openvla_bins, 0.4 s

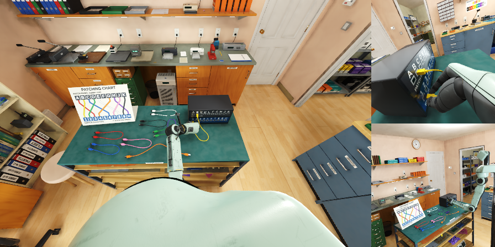R 58 -4 961, 5 -21 98, 99 14 -2, 1, tips 18 41 149, 21 70 151, 8 54 78, -14 51 69. Base. Head -31 52. Camera 1676, 0 -62 -79

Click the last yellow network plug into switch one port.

127 127 130 130 128 128 0 129 131 127 129 126 127 128 128 128 128 128 128 128 128 128 128 128
